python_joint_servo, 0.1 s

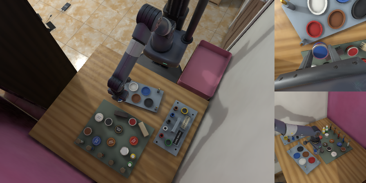R joints 7 44 74 0 62 -7, 573 -65 105, 1 -1 -100, -1 100 -1, 48. Torso joints 472. Base. Camera 824 168 1116, -31 -14 -94, -44 90 1
arm.servo_j([0.124, 0.763, 1.290, -0.004, 1.078, -0.131])
arm.gripper.move(0.048)
torso.move(0.472)
base.move(0.000, 0.000, 0.000)

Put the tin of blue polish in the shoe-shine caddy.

arm.servo_j([0.064, 0.671, 1.467, -0.002, 0.998, -0.071])
arm.gripper.move(0.039)
